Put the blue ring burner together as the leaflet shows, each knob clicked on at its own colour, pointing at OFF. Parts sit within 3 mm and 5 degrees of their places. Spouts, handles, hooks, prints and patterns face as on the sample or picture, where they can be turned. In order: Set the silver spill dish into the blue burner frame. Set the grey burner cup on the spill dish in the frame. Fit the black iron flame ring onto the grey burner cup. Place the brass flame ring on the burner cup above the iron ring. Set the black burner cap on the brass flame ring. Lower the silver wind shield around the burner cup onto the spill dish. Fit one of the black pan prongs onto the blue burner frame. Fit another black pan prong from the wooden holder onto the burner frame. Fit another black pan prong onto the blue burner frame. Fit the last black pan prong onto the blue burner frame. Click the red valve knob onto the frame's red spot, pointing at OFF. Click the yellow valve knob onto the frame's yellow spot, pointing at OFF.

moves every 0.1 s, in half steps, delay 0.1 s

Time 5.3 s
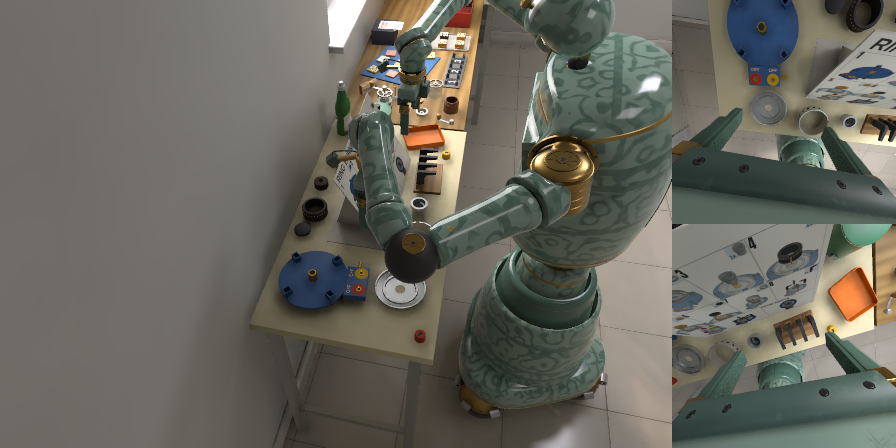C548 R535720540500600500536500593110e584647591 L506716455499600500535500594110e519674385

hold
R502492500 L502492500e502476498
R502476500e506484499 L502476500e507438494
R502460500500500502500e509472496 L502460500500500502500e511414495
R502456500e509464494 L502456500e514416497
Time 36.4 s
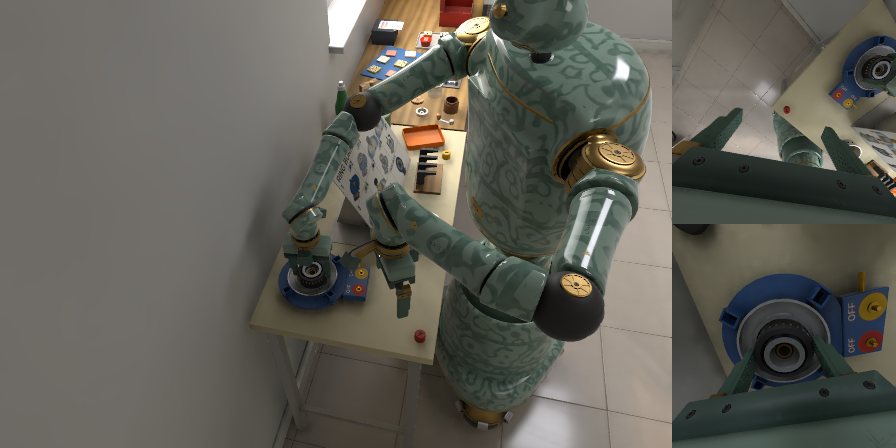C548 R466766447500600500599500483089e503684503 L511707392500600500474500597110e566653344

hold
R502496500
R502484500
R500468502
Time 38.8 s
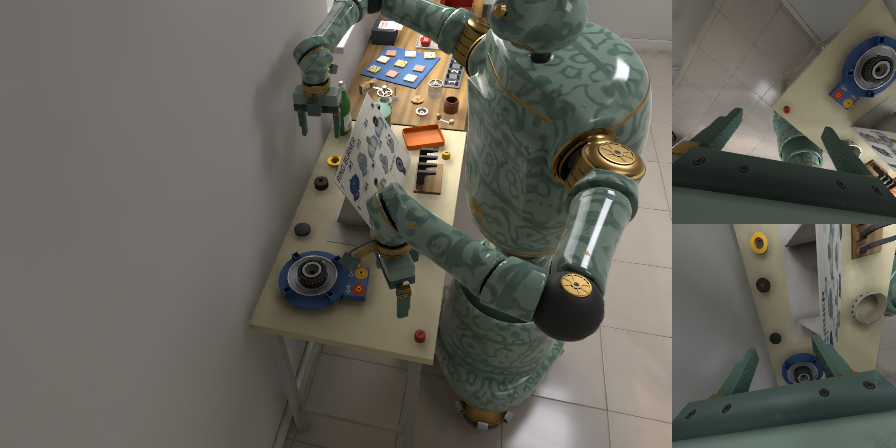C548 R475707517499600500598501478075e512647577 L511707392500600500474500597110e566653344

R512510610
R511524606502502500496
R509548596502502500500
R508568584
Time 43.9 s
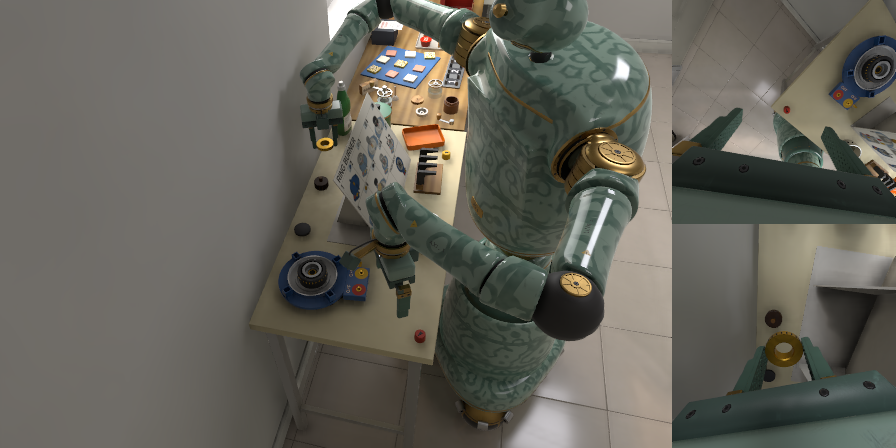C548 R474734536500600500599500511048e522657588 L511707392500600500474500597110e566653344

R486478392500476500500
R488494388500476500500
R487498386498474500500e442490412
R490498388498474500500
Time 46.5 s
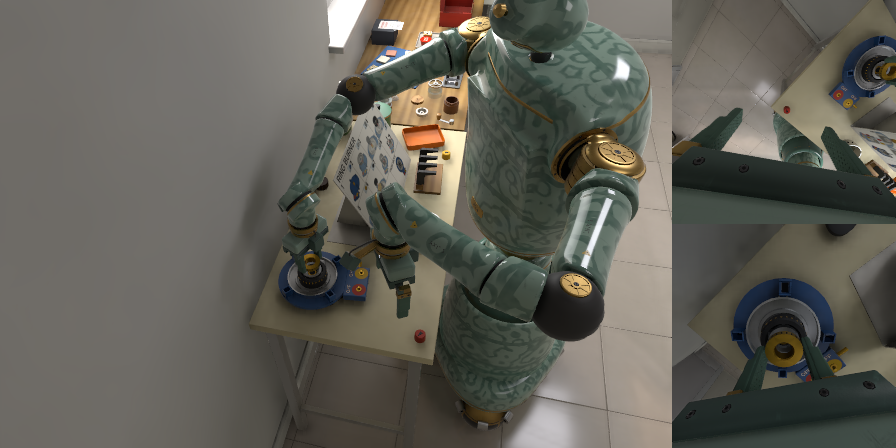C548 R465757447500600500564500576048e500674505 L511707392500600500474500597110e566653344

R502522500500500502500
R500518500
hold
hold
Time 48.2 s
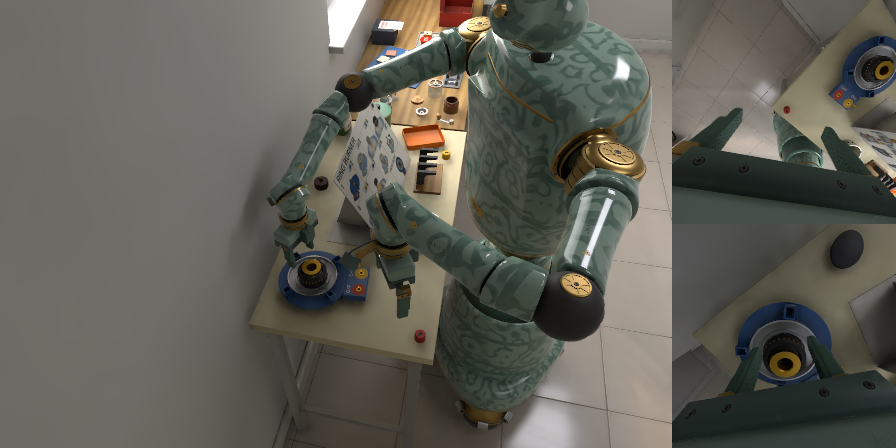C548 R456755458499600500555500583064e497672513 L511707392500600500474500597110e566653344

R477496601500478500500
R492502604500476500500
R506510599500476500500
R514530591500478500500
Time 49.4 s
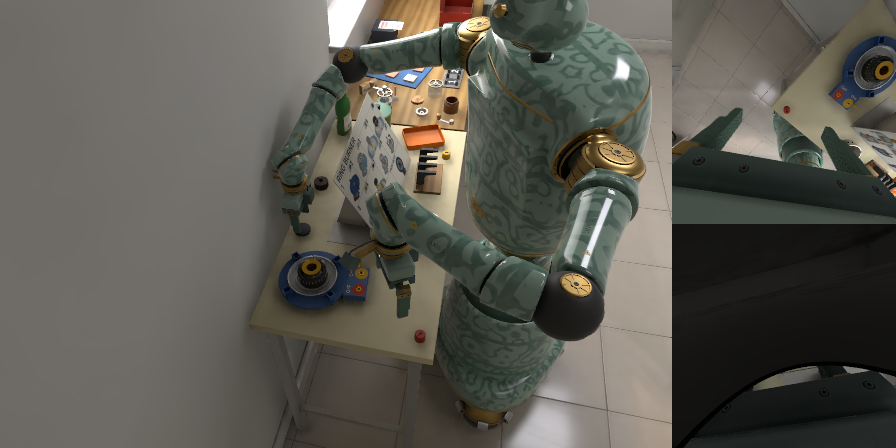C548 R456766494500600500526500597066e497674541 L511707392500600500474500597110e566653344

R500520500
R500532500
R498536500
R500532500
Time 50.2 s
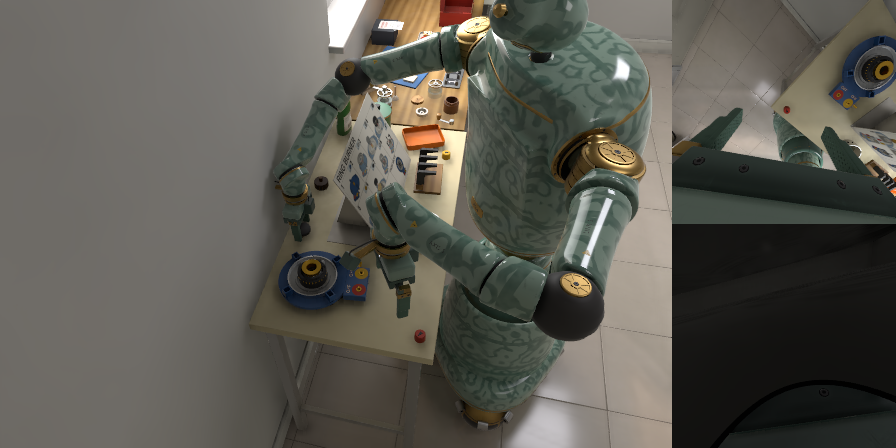C548 R456776493501600500526500597066e498681537 L511707392500600500474500597110e566653344

R502500500500500502460
R502500500500500500460
R500498500500500500460
R500498500500500500490
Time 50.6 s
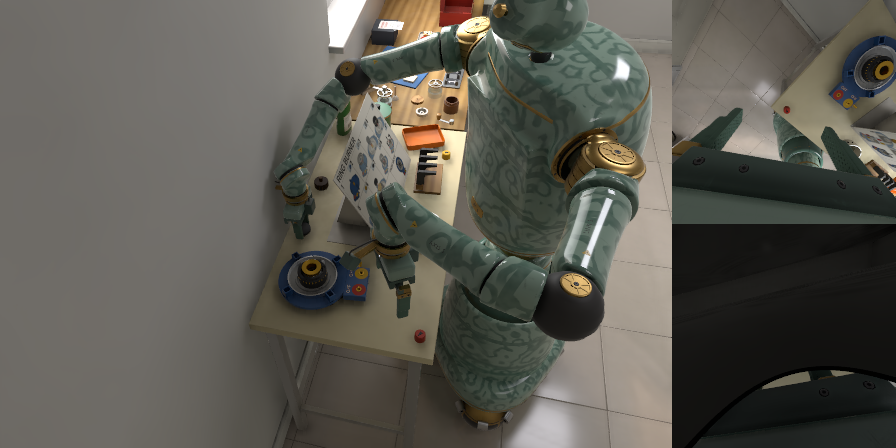C548 R456776493500600500526500597046e498681537 L511707392500600500474500597110e566653344

R500498500500500500490
R500498500500500500490
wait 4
R502486500
R502470500498502500500
R502452491500512500500
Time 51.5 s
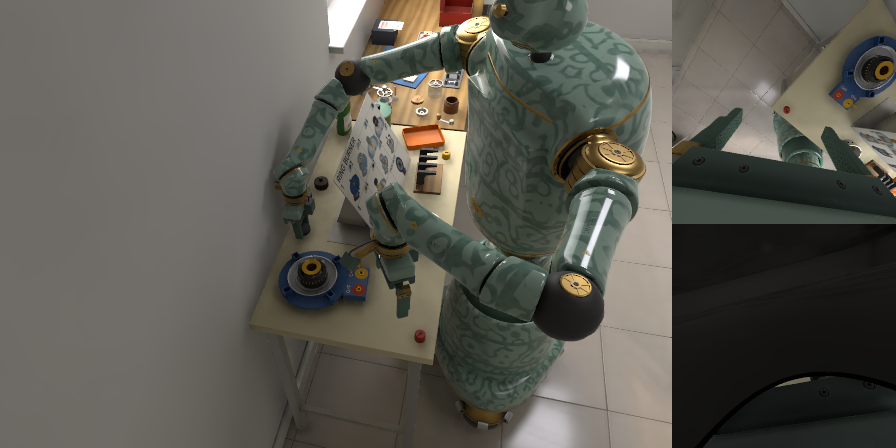C548 R456774493500600500526500597046e497679538 L511707392500600500474500597110e566653344

R504440483500524500500
R506432472500532500500
R509428467500534500500
R510428461500536500500
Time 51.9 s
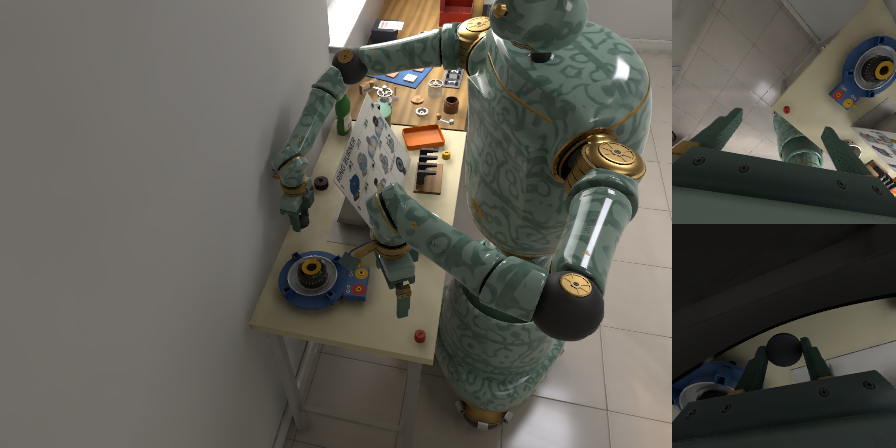C548 R456764490500600500540500592046e496673540 L511707392500600500474500597110e566653344

R510434455500536500500
R512450444500534500500
R514468433500536500500
R517486427500536500500
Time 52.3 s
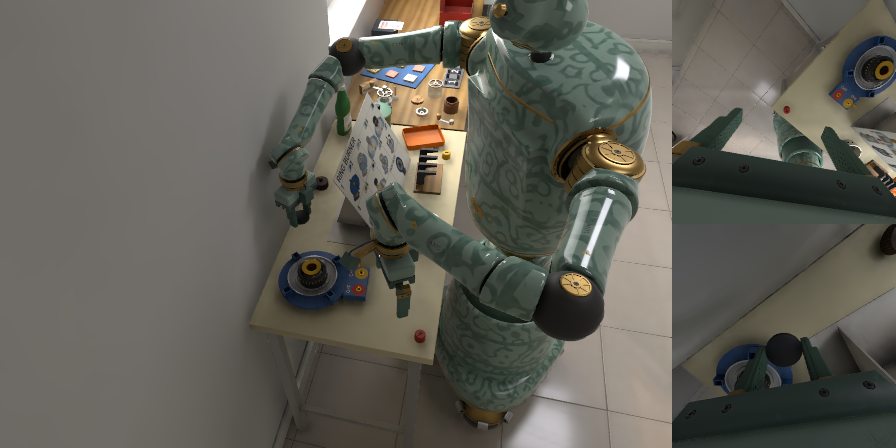C548 R458751480500600500562500578046e495666536 L511707392500600500474500597110e566653344

R518494422500534500500
R518498422500534500500
R516500423500534500500
R516504425498534500500
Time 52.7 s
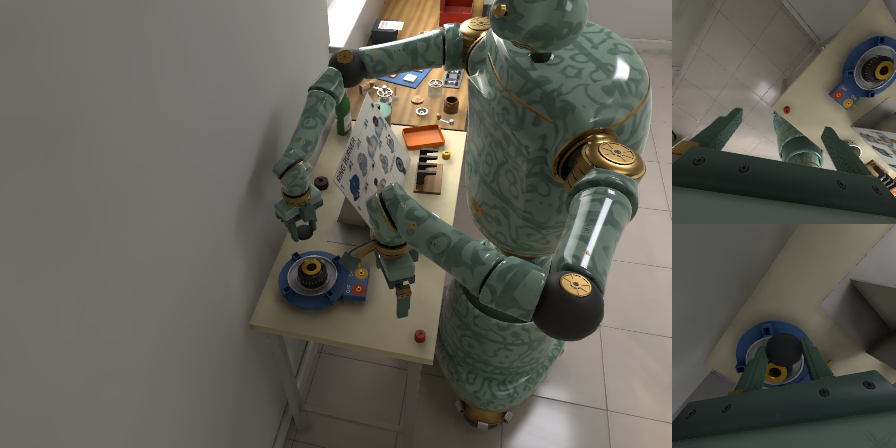C548 R462749464500600500581500559046e495667523 L511707392500600500474500597110e566653344

R517508429498534500500
R513510446500526502500
R508510461500518502500
R506508480500510500500
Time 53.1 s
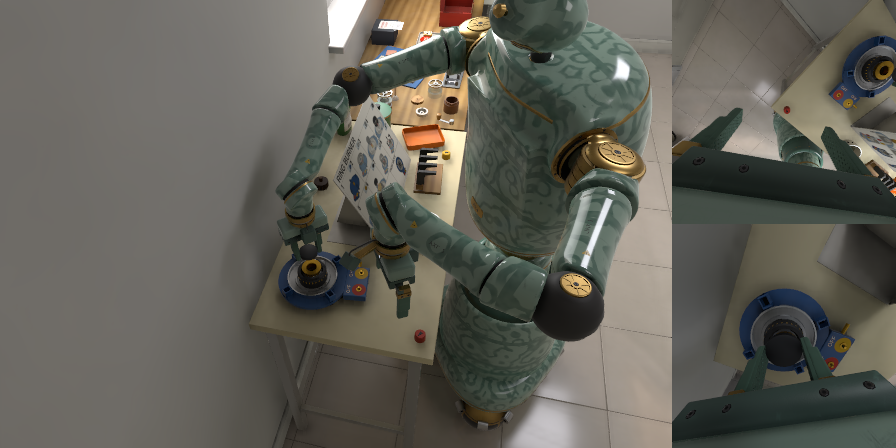C548 R465751449500600500593500538046e498671507 L511707392500600500474500597110e566652344

R503502493
R500498500
hold
hold
R502506500498500502500
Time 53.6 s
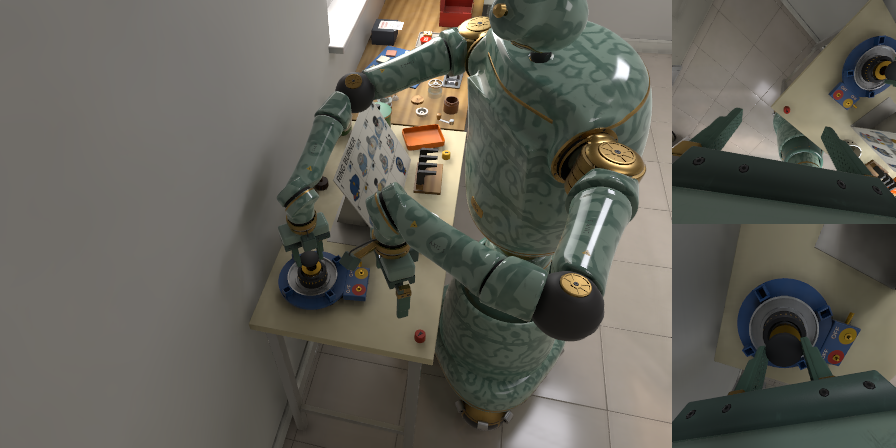C548 R465752447500600500594500535046e499672506 L511707392500600500474500597110e566653344

R504516499
R504524499
R502526500
R500524502
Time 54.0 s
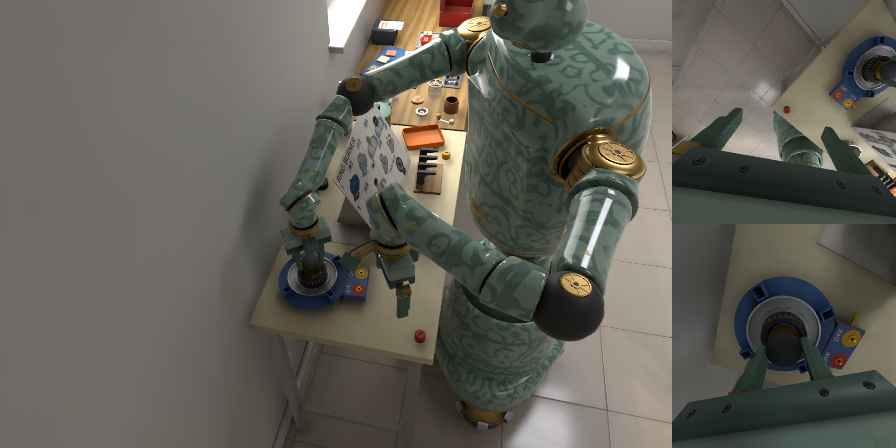C548 R465757446499600500594501535046e499675506 L511707392500600500474500597110e566653344

R500520502
R502512500
hold
hold
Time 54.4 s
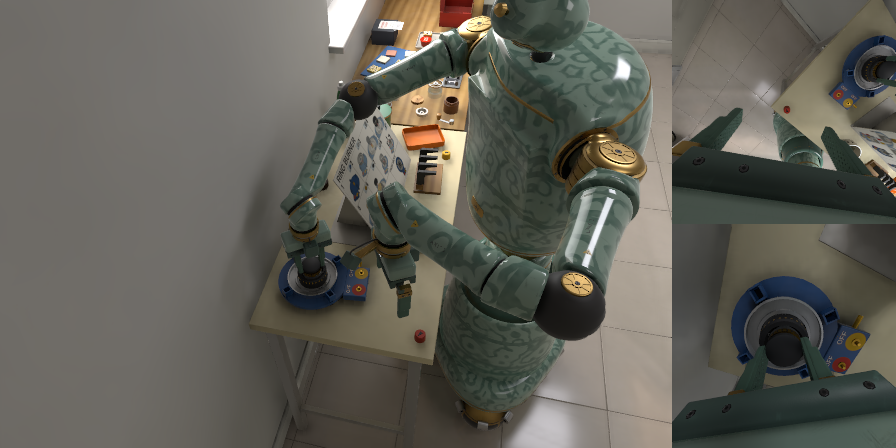C548 R465758447499600500594501535046e500676505 L512707392499600500474500597110e566653344

R502504500
R502502500500500502515
hold
hold
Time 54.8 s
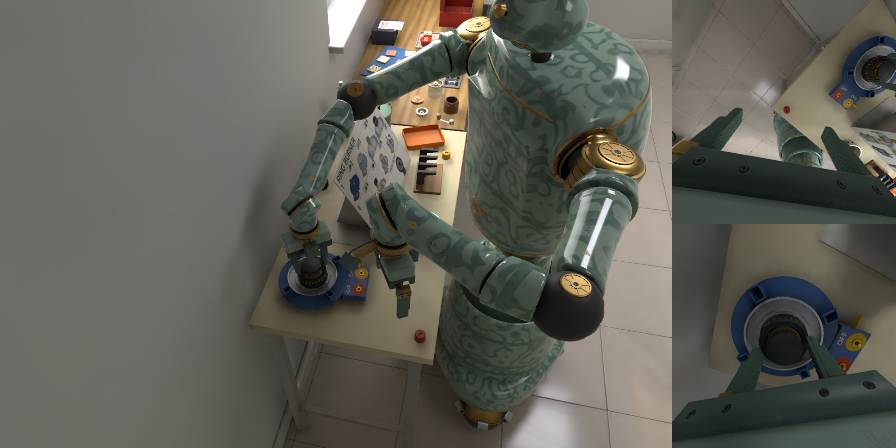C548 R466759447499600500594501535061e500676505 L511707392500600500474500597110e566653344

hold
hold
hold
R500488500
R500474502
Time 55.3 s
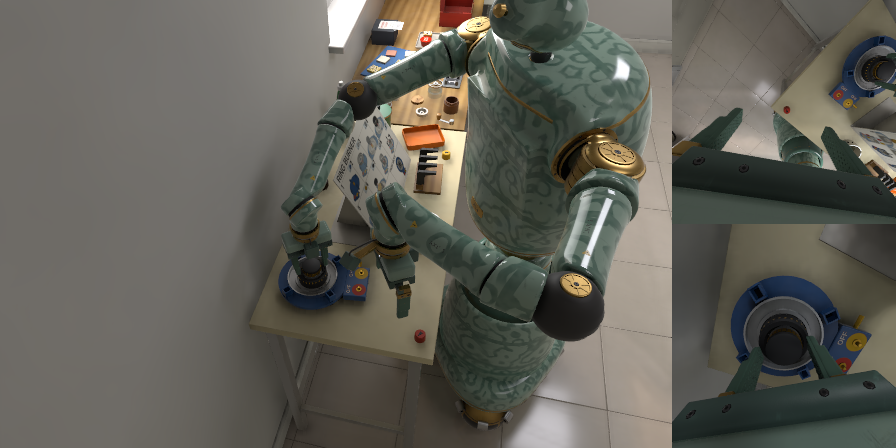C548 R465758446499600500594501535061e500676505 L511707392500600500474500597110e566653344

R500454502
R502438502
R502422502500506498500
R509418502500512498500
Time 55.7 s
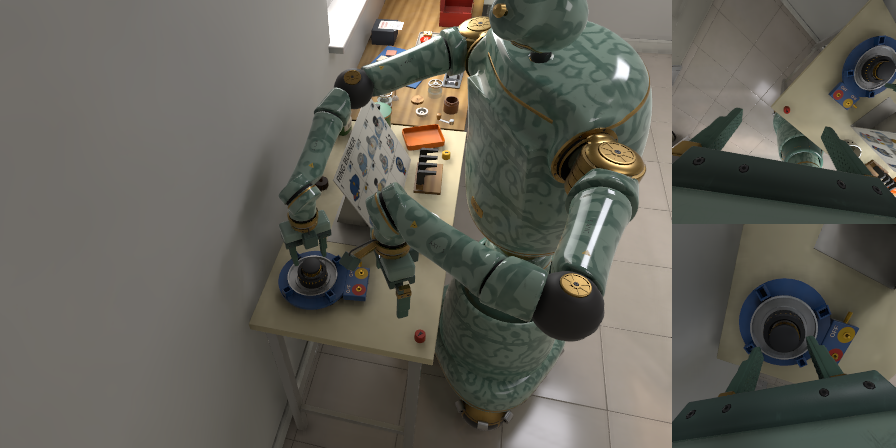C548 R466748447499600500594501534061e498670508 L511707392500600500474500597110e566653344

R521432514500514500500
R536458525500512500500
R535482527500510500500
R525492521
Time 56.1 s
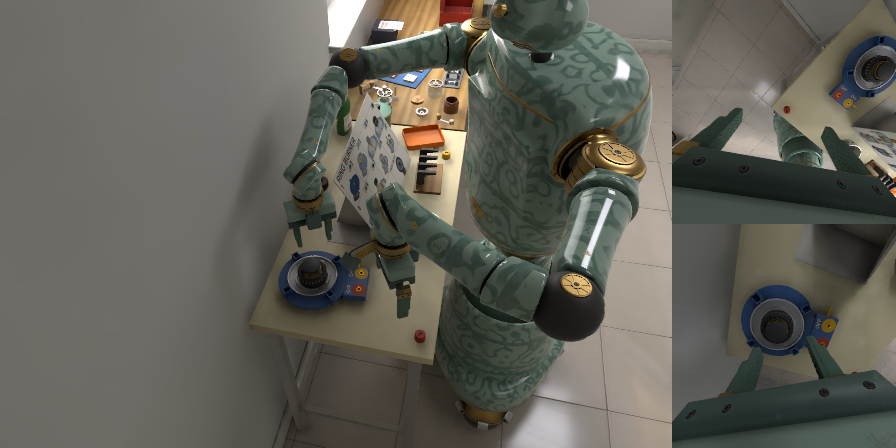C548 R471736451498600500597502525061e495660517 L511707392500600500474500597110e566653344

R513498512
R503500503500502498500
hold
hold
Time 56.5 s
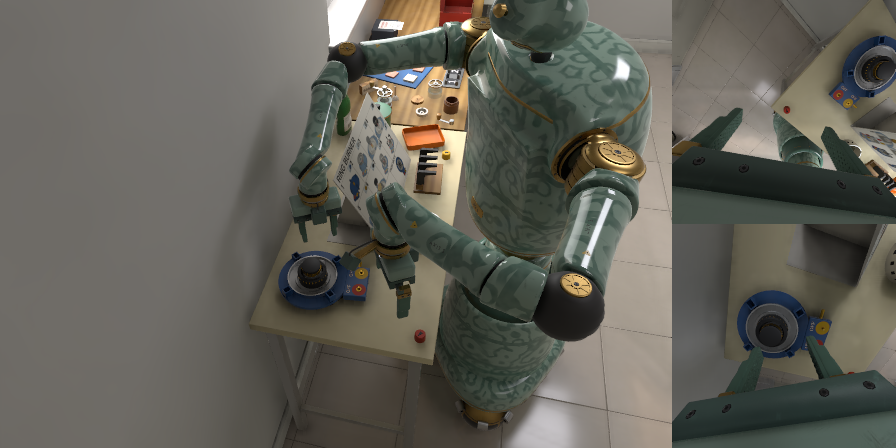C548 R473736452499600499597501523061e495660519 L511707392500600500474500597110e566653344

hold
B501504498
B501511493
B503519488
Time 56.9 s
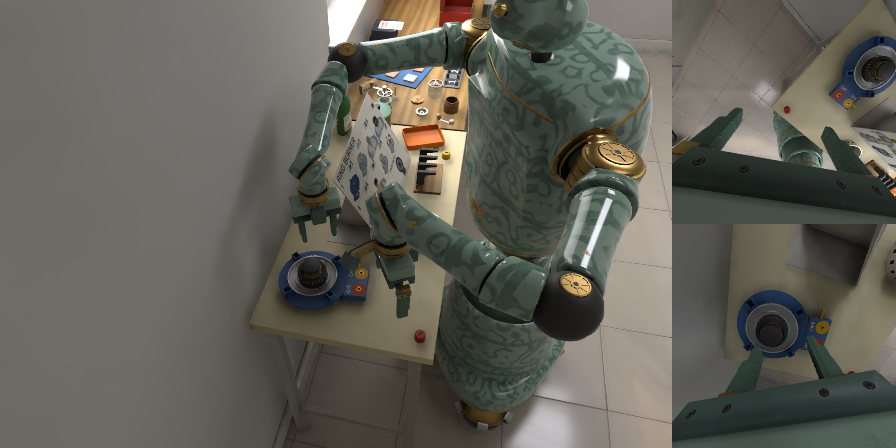C548 R473736452499600499597501523061e495660518 L511707391500600500475500597110e566653343

B504526483
B505533478
B506540474
R502498500 B508546470
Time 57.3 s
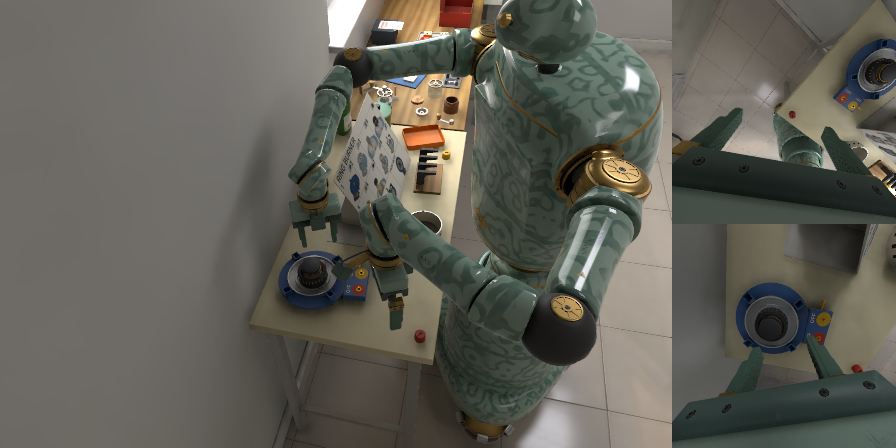C548 R473736447499600499598501517061e498660513 L508707385500600500480500598110e561653335

B509551467
B509555464
B510559461
B511563459
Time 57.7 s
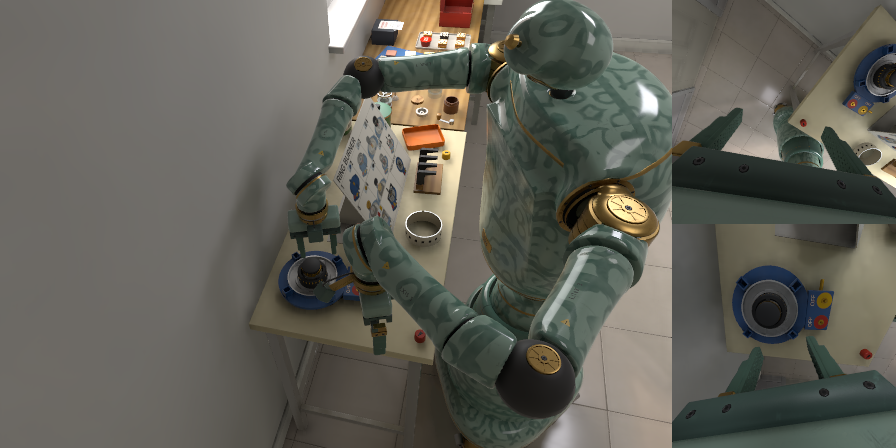C548 R472736437499600499600501506061e506660498 L500707371500600500492500600110e545653314

B511564459
R500500500 B511566457
B511564458
B512563458
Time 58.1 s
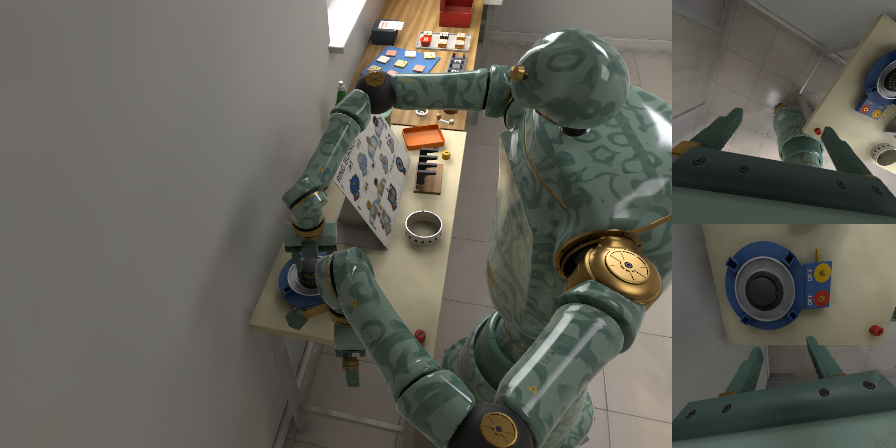C548 R470736425499600500600501493061e511660483 L490707356500600500504500600110e527653295

B511562459
B510560461
B509556464
B509551467
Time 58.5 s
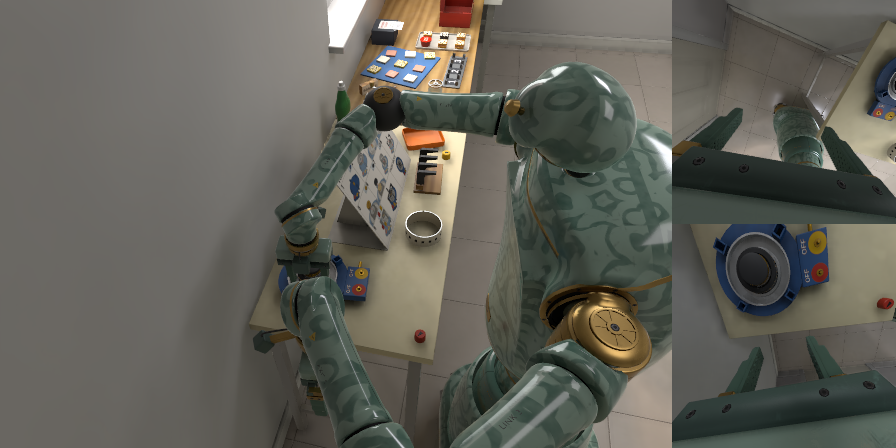C548 R467736416499600500598501482061e514660468 L478707345500600500515500599110e509653279

B508546470
B507540474
B505533479
B504526483
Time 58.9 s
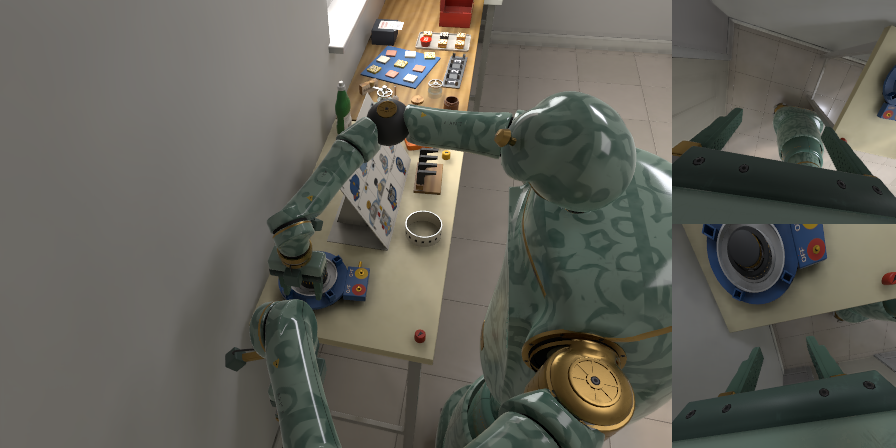C548 R464736409499600500597501474061e515660458 L469707338500600500523500597110e495653270

B502518488
B501511493
hold
hold
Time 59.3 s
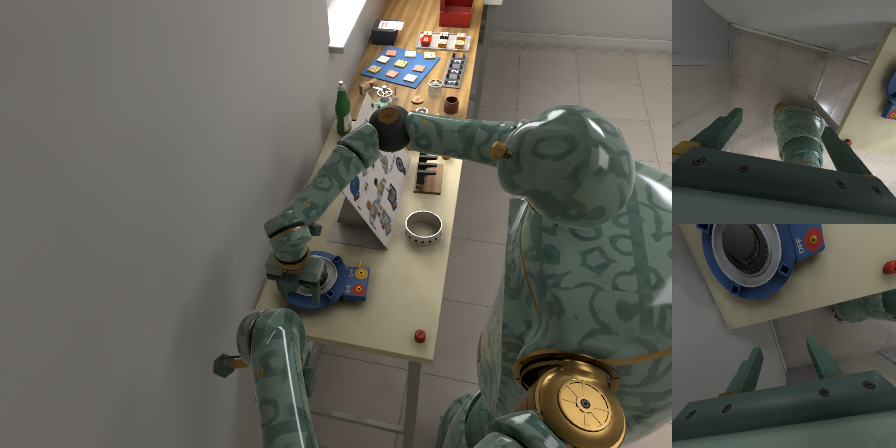C548 R463736407499600500596501472061e516660455 L467707336500600500526500597110e491653267

hold
hold
hold
R510498508500504500500
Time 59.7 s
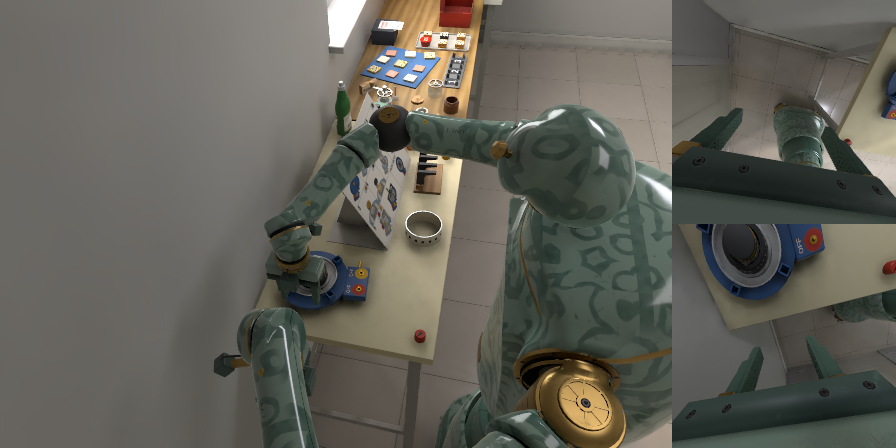C548 R463736408499600500596501472061e516660454 L467707336500600500526500597110e491653267

R523500522500510500500
R542500540500520500500
R559502555500528500500
R570506566500534500500
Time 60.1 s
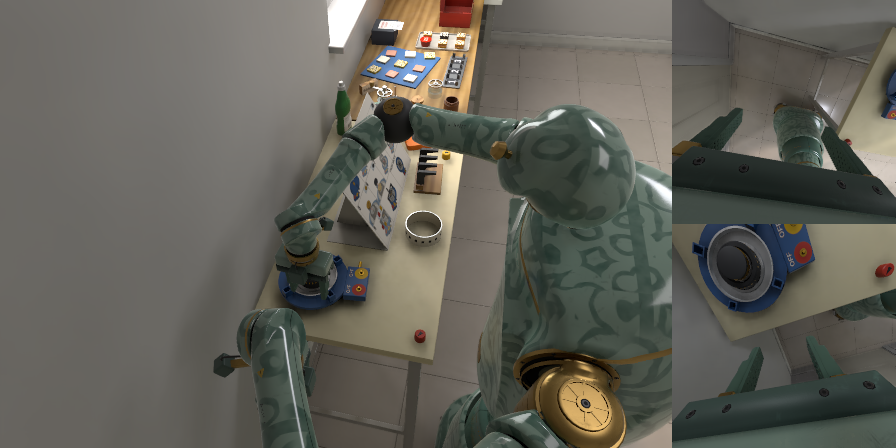C548 R471736415499600500591501459061e521659465 L467707336500600500526500597110e491653267

R575510570500536498508
R577512571500536498500
R577516571500536498516
R577518571500538498500
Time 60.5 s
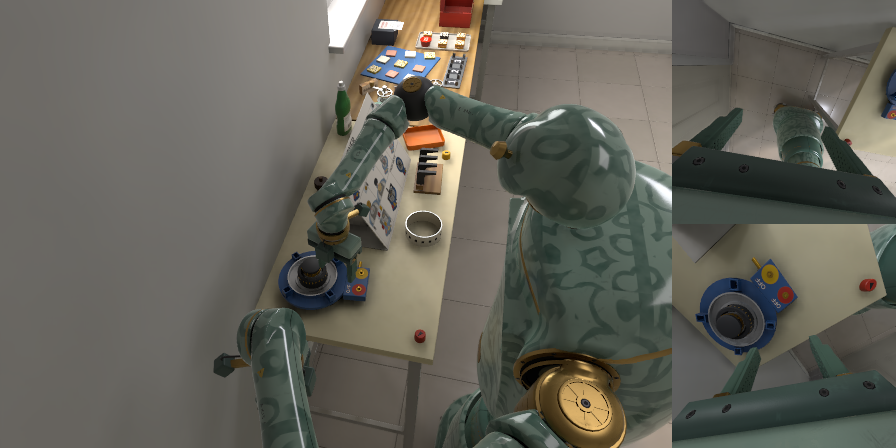C548 R485738428499600500580501440079e530659477 L467707336500600500526500597110e491653267

R575520570500538498511
R575518570500538498500
R575518570502536498510
R575518571502536500500
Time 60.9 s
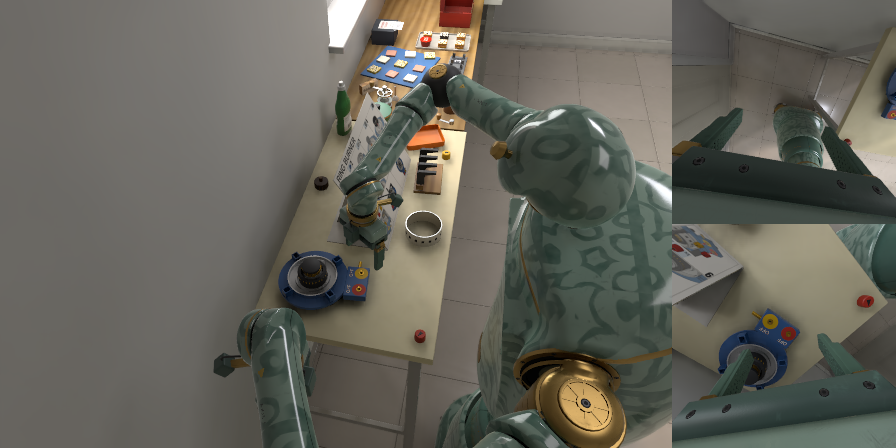C548 R501742443499600499560500420100e546661491 L467707336500600500526500597110e491653267

R575518570500536500510
R575518570500536500500
R572518568500536498500
R572526568500536498500
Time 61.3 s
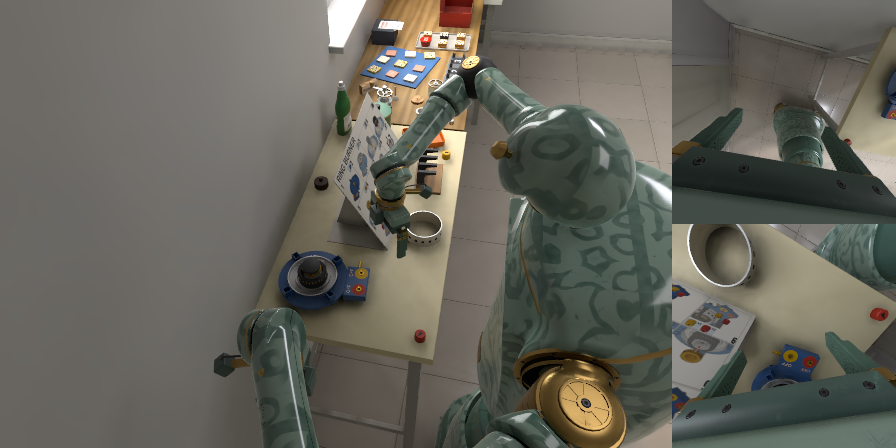C548 R516746458499600500537500407110e566663500 L467707336500600500526500597110e491653267

R570534568500536500500
R567542561500536500500
R557546555502534500500
R542542540502526498500
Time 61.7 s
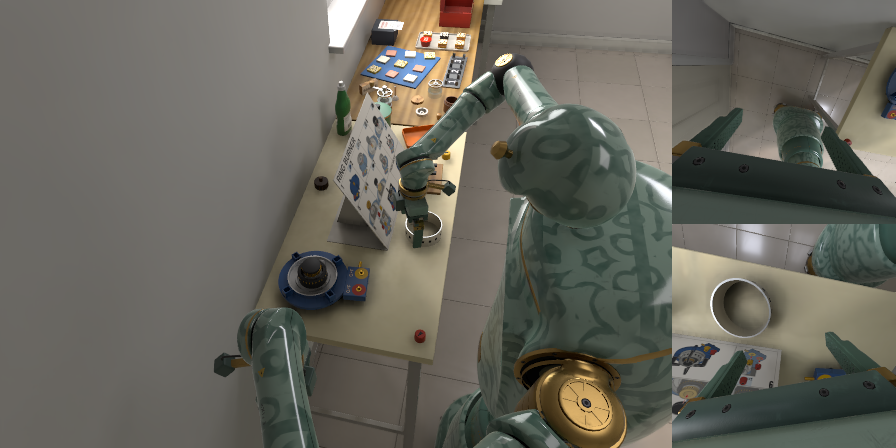C548 R532755472499600500508500400110e589665503 L467707336500600500526500597110e491653267

R528534525500518500500
R513518512500510500500
R505506505
hold
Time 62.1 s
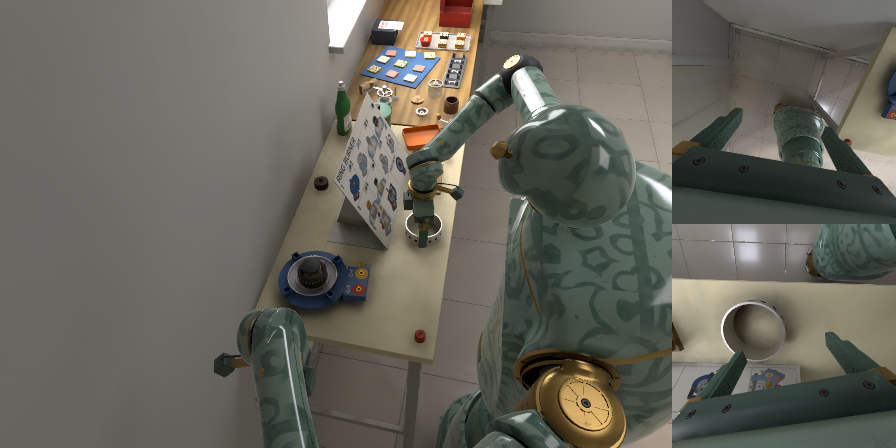C548 R536760476500600500499500400110e592666503 L467707336500600500526500597110e491653267

hold
R505502513
R512504528
R520510545
R524516552
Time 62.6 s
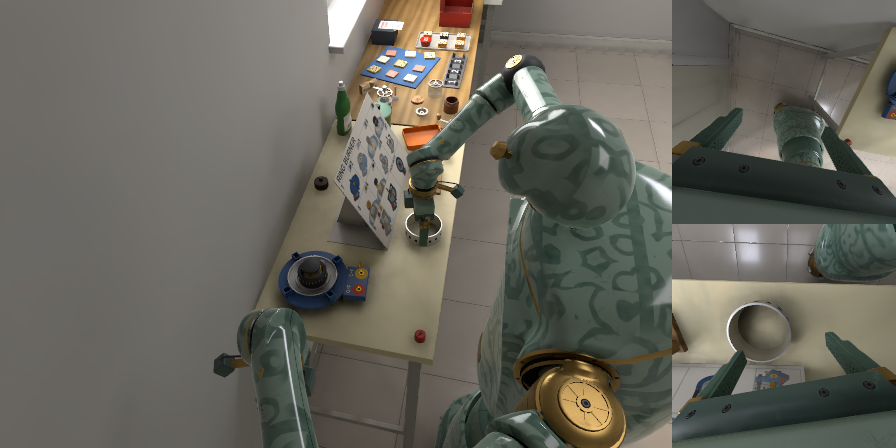C548 R538761480500600500499500400110e595666503 L467707336500600500526500597110e491653267

R519530541
R509538521
R501538506
R502534500
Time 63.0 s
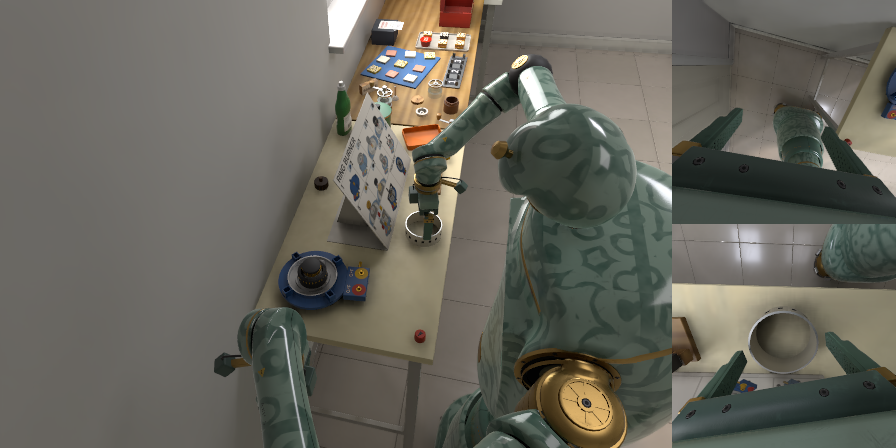C548 R541767487500600500499500400110e596666503 L467707336500600500526500597110e491653267

R502518500
hold
hold
R500500498500500500460
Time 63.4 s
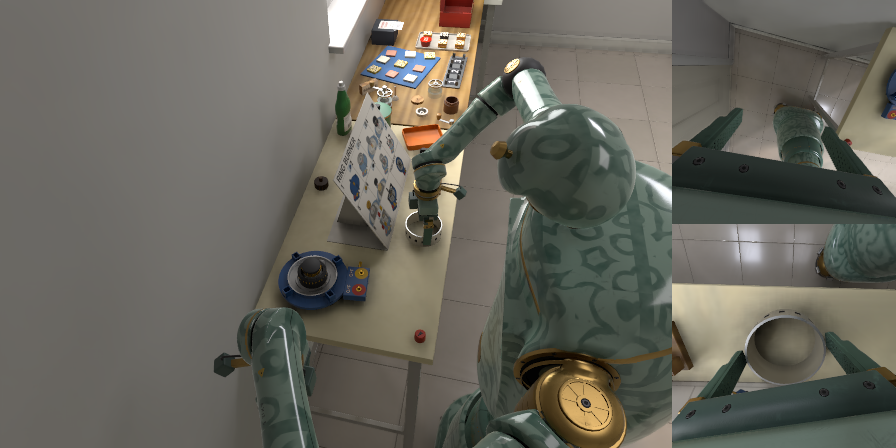C548 R541771487500600500499500400110e593668503 L467707336500600500526500597110e491653267

R500500500500500500460
R500500500500500500460
R502500500500500500490
R502500500500500500490
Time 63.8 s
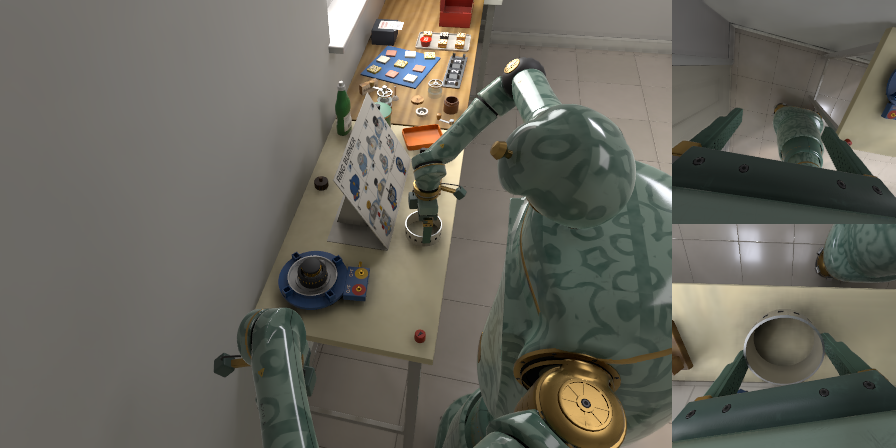C548 R541771487500600500499500400098e593668503 L467707336500600500526500597110e491653267

R500500500500500500490
R500500500
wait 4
R500486500
R500468500
R500438500
R499416496
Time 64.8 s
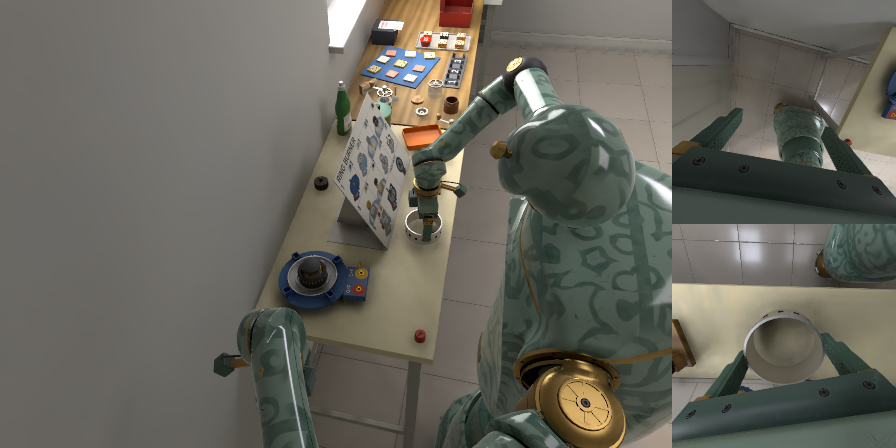C548 R541767487500600500499500400098e597666502 L467707336500600500526500597110e491653267

R489404486500502500500
R477408470500504500500
R458432448500506500500
R441458429500506500500e428496510
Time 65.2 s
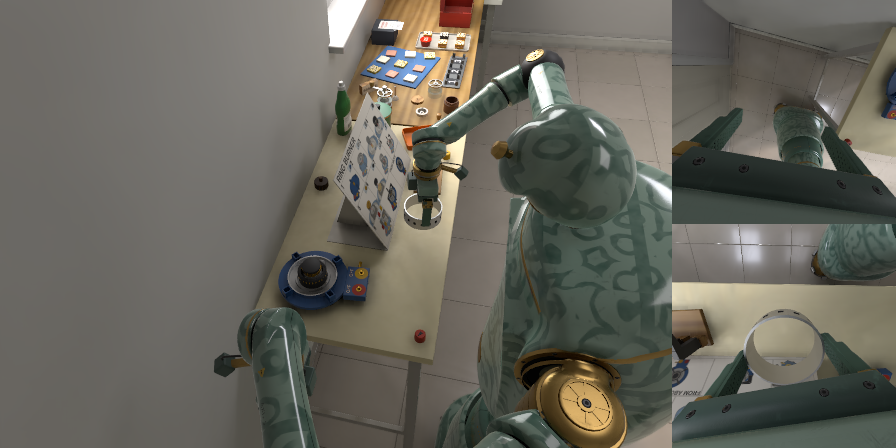C548 R537748483499600500497500400098e600663502 L467707336500600500526500597110e491653267

R431478419500504500500e399496506
R427488420500504500500e391500499
R425498420498506498500e387508490
R419498428498506500500e385506480
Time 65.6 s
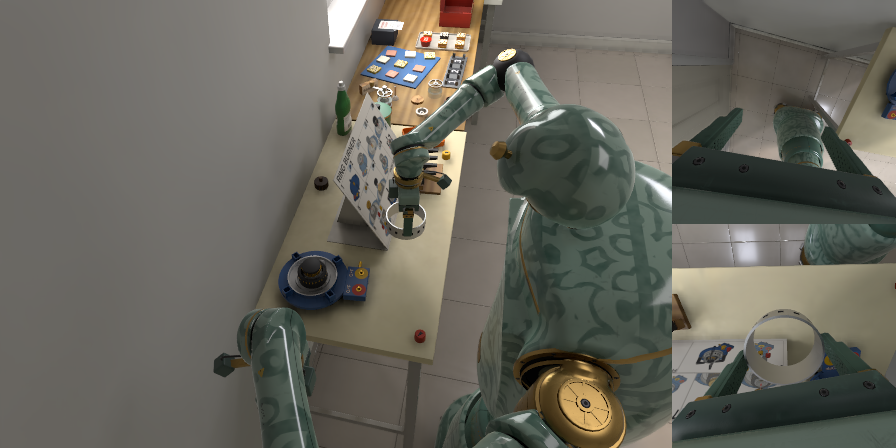C548 R523744466500600500494500400098e577663502 L467707336500600500526500597110e491652267

R412498435500506502500
R406498445500506502500
R402498456
R399500467500504500500
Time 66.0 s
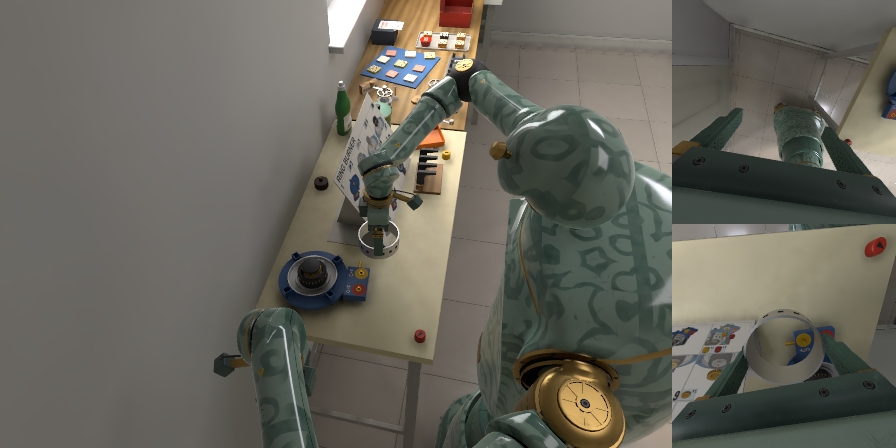C548 R503744454500600500489500401098e555665496 L467707336500600500526500597110e491653267

R394500476500506502500
R390500483498506502500
R393502489500506502500
R397506490500506502500
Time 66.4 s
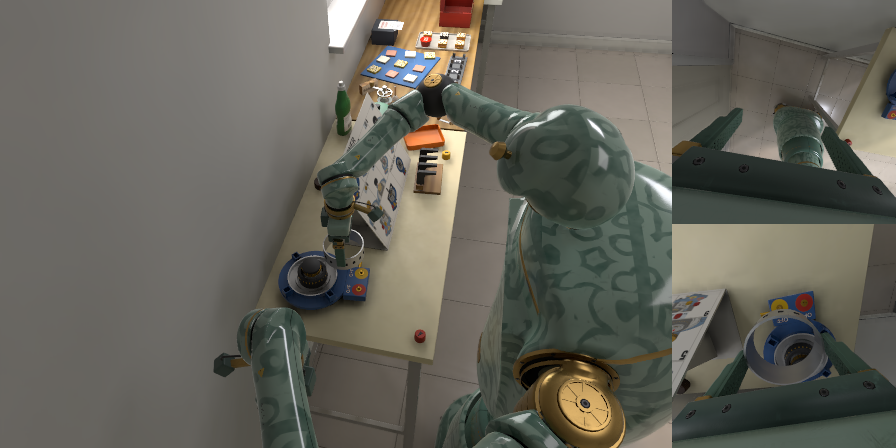C548 R484744449500600500486500401098e541666488 L467707336500600500526500597110e491653267

R423514493
R448518497500502502500
R474512502
R490504502
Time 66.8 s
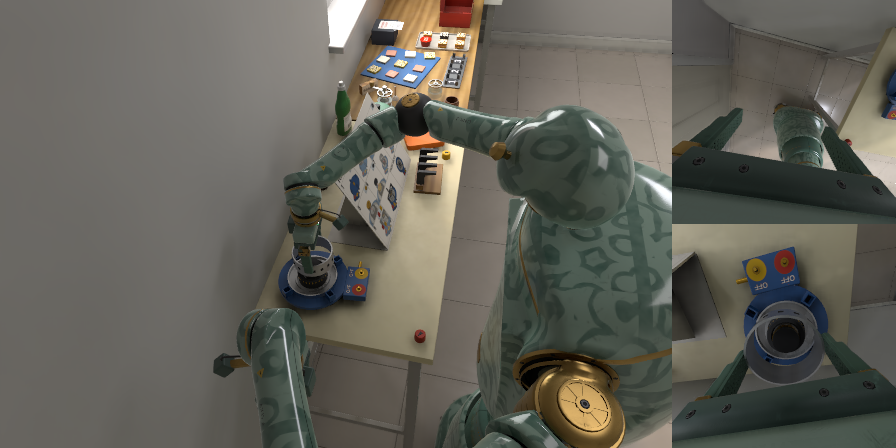C548 R467747447500600500483500402098e530669476 L467707336500600500526500597110e491653267

R498500502
hold
hold
hold
R502506500
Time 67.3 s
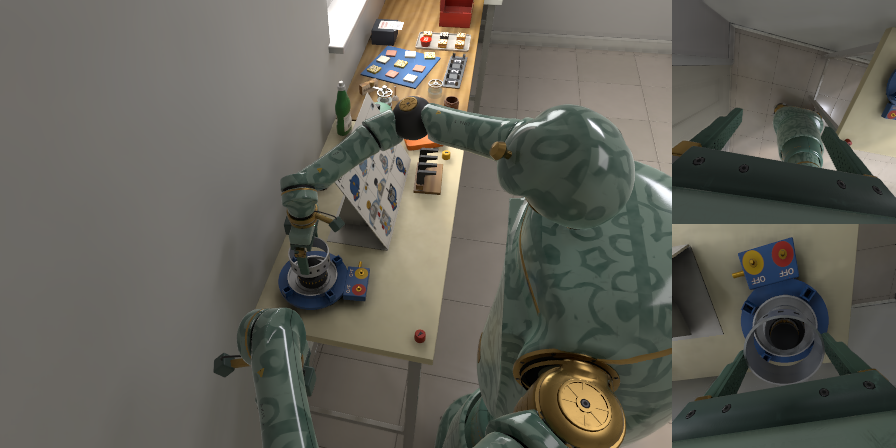C548 R465748447500600500483500402098e529670475 L467707336500600500526500597110e491653267

R503516497498500500500
R503524497
R502526500
R502528500
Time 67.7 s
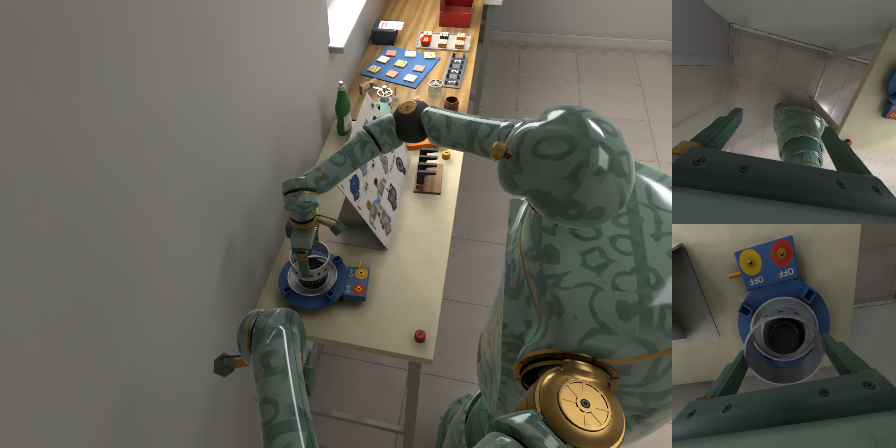C548 R466752447500600499483499402098e529673475 L467707336500600500526500597110e491653267

R500526500
R502526502
R500526502
R500528500
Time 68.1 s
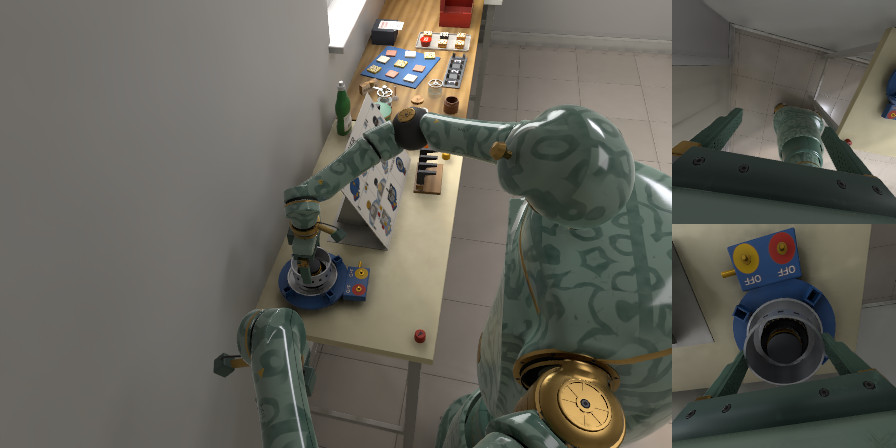C548 R466758447500600499483499402098e529675474 L467707336500600500526500597110e491653267

R502528498
R500524500
R502520500
hold
